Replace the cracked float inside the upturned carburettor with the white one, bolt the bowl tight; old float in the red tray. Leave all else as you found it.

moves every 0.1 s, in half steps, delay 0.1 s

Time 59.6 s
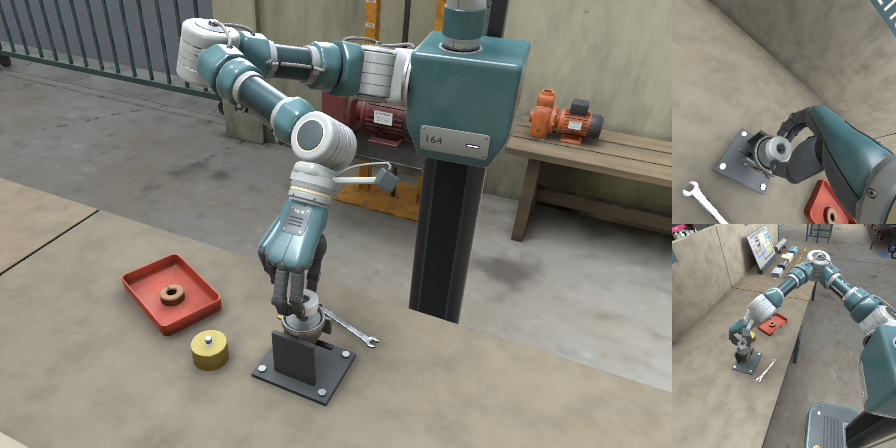C534 R491637402500600500459500409036t515521624i524572625m506571625r490542556l478542551e450576489

R501510503e500500500
R504510501
R504508499
R502508501
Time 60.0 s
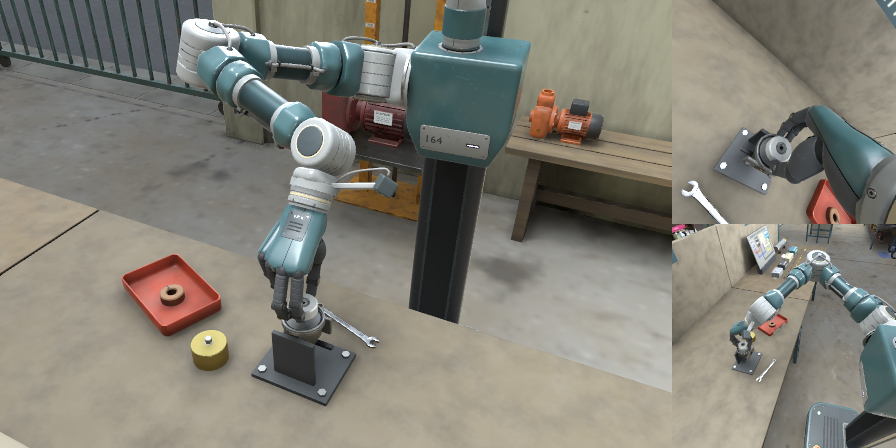C534 R491639402500600500459500409036t515521624i524571625m506571625r490542556l478542551e450576489

R502510501
hold
R504506501
hold
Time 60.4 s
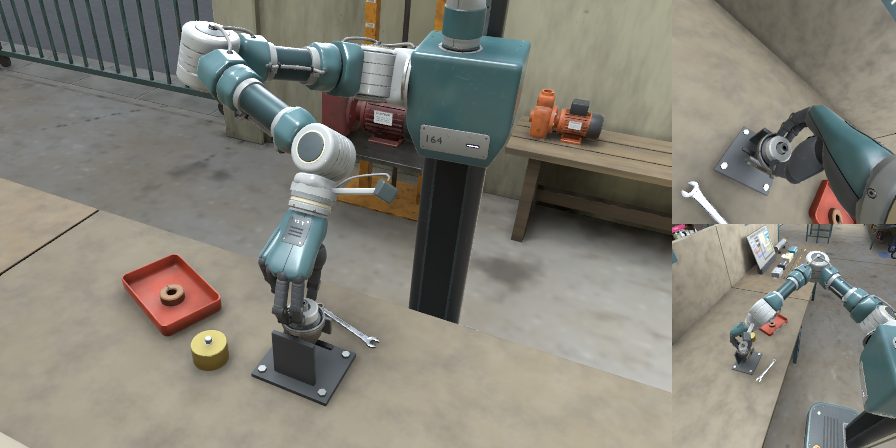C534 R491640402500600500459500409036t515521624i524571625m506571625r490542556l478542551e450577489

R501504503
hold
hold
hold
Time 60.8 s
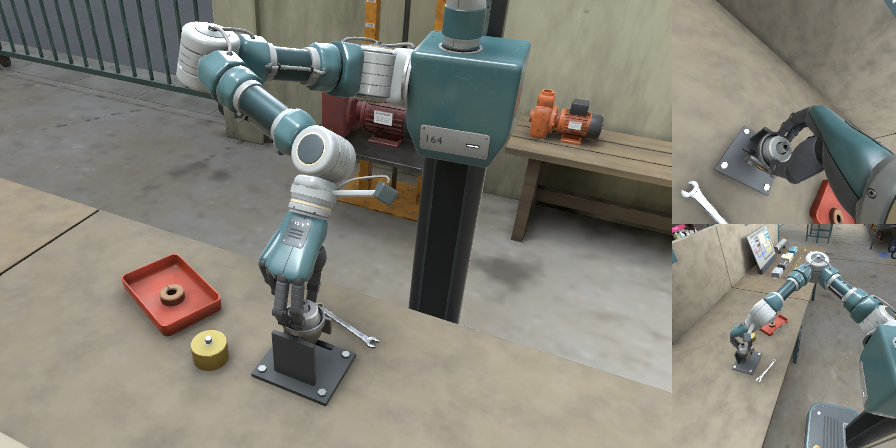C534 R491641402500600500459500409036t515521624i524572625m506571625r490542556l478542551e450577489

Rt500507499i499496499m500497499r500501500
Rt500502500i500499500m500499500
Rt500499500i500501500m500501500r500499500
Rt500499500i500501500m500501500r500499500
Rt500499500i500502500m500502500
Rt500498500i500503500m500503500
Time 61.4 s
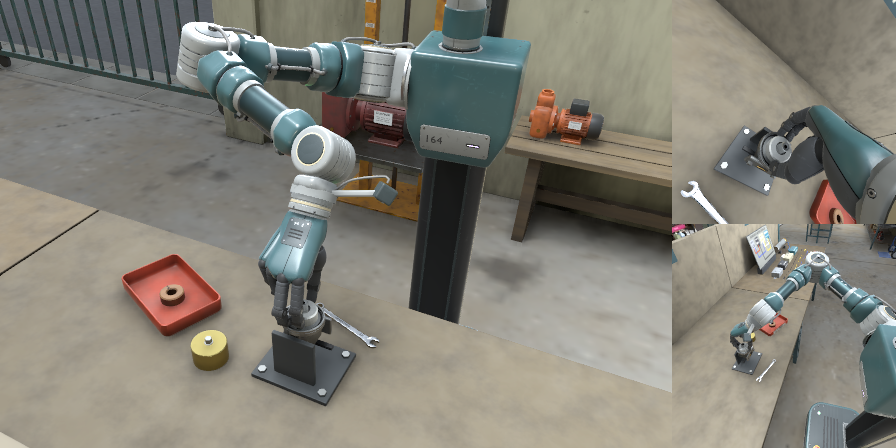C534 R490641402500600500459500409039t515519624i524573625m506572625r490542556l478542551e450577489

Rt500495500i500506500m500506500r500500501l500499501
Rt500490500i500511500m500511500r500499504
Rt500489500i500511500m500512500l501498505
Rr500499507l501499503
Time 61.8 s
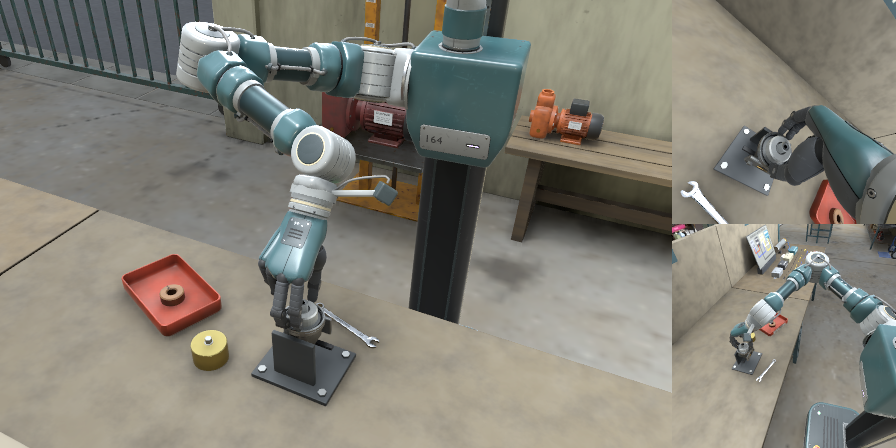C534 R490641402500600500459500409055t515512625i524582625m506582625r490541558l478541552e450577489

Rl501499505
Rt500499500r500500504l500499504
R504496501r500500502l500499504
R504478501r500500502l500500502
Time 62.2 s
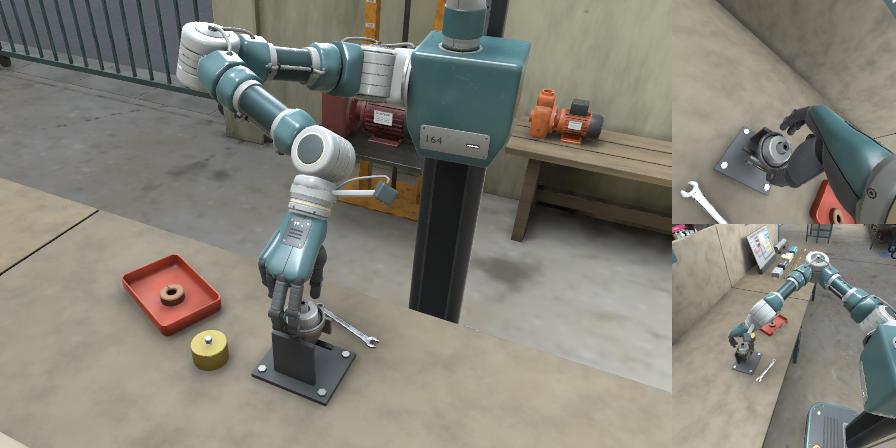C534 R490641402500600500459500409066t515506625i524587625m506587625r490540565l478539558e450577489

R501460503
R489448503500504500500
R471450506500506500500
R441464509500512500500
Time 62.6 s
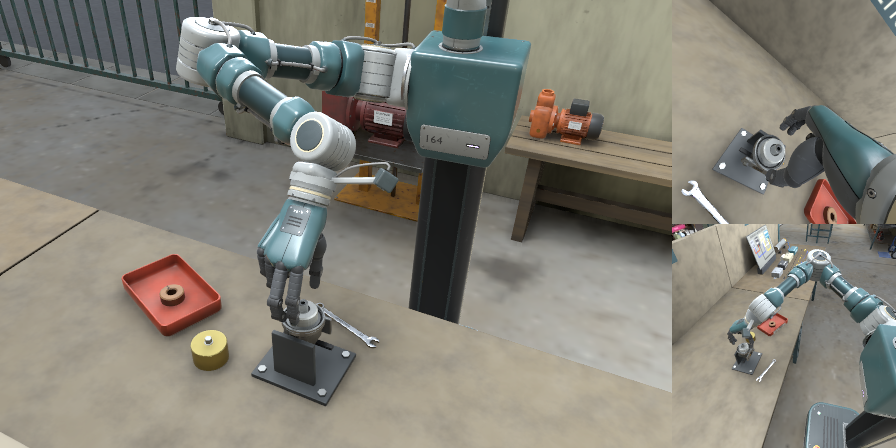C534 R489633402500600500457500410066t515506625i524587625m506587625r490540566l478539559e449574491

R414484513500518500500
R397504514500522500500e477514545
R395520513500522500500e481514542
R402540511500520500500e480526536
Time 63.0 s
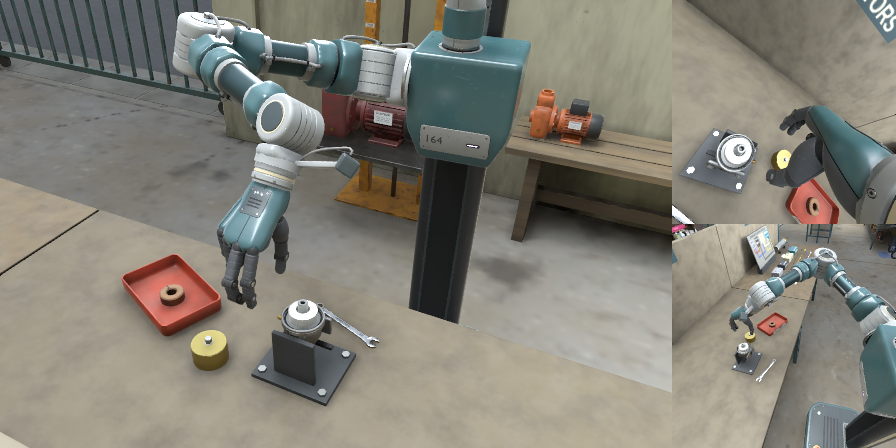C534 R471631405500600500447500415066t515506625i524587625m506587625r490540566l478539559e445576500

R415558511500518500500e484532524
R437580508500514500500
R458588506499510502500
R480576502
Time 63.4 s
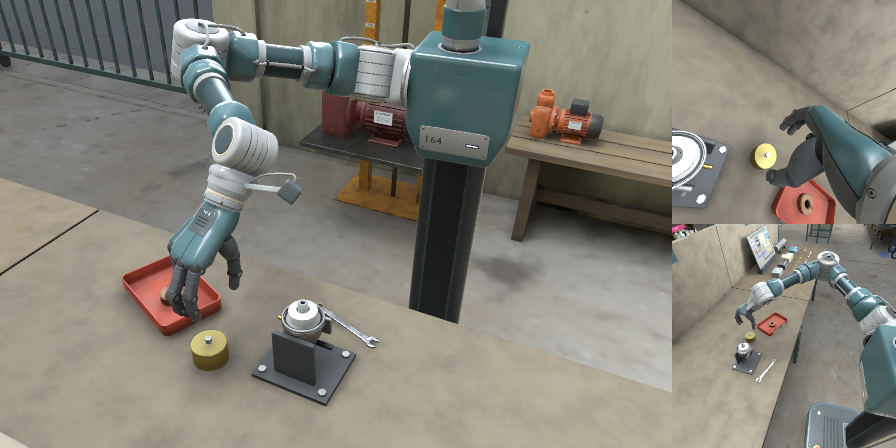C534 R455644407501600500437501422066t515506625i524587625m506587625r490540566l478539559e443582503

R493554502
R502526501
hold
hold
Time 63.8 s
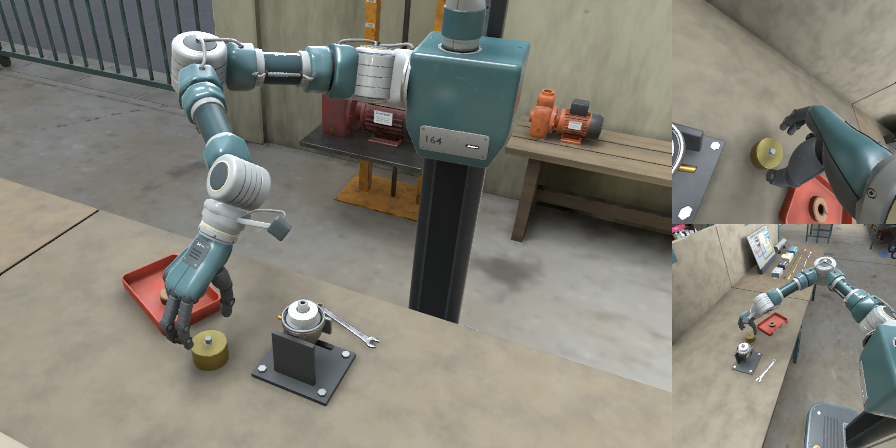C534 R453654407500600500436500423066t515506625i524587625m506587625r490540566l478539559e442586503

hold
R500512500t500499500i500502500m500501500
R498526499
R500542500
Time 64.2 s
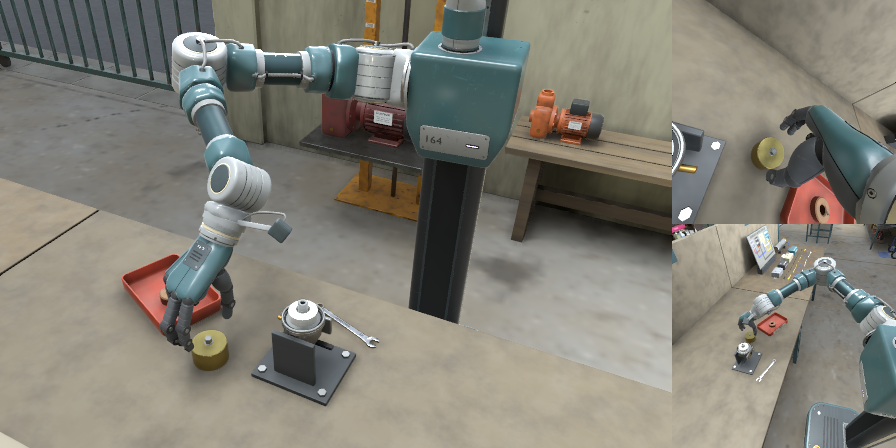C534 R453657407500600500436500423068t515506625i524588625m506588625r490540566l478539559e442587502

R503544499
R502542501
R502532501
R501518503
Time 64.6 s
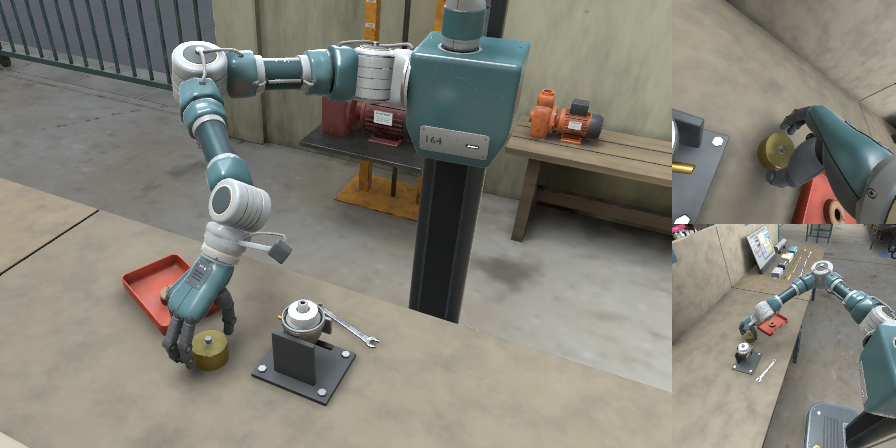C534 R453665407500600500437500423068t515505625i524589625m506588625r490540566l478539559e442590501

hold
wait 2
Rt500502500i500497500m500497500
Rt500504500i500495500m500495500
Ri500495500
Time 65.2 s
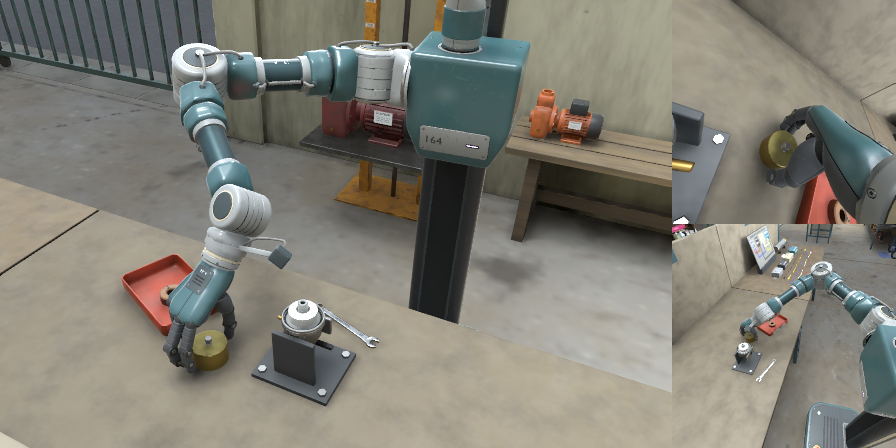C534 R453666407500600500437500423066t515506625i524587625m506587625r490540566l478539559e442590501

Rt500504500i500495500m500495500
Rt500504500i500495500m500495500
Rt500504500i500495500m500495500
Rt500504500i500495500m500495500
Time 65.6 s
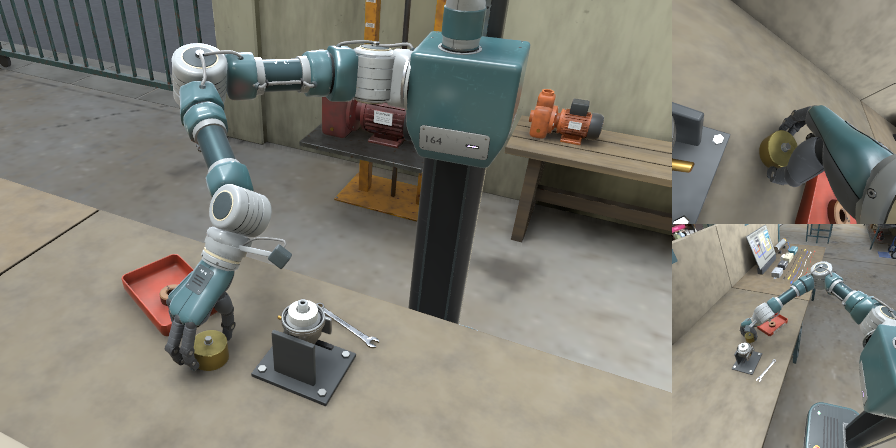C534 R453666407500600500437500423054t515511625i524580625m506580625r490540566l478539559e442590501

Rt500499500i500495500m501500500
Rt500502500i499499500m500499500
Rt501508499i499498499m500497499r500500498l501500499
Rt501514499i499496500m500494499r500500497l501500497
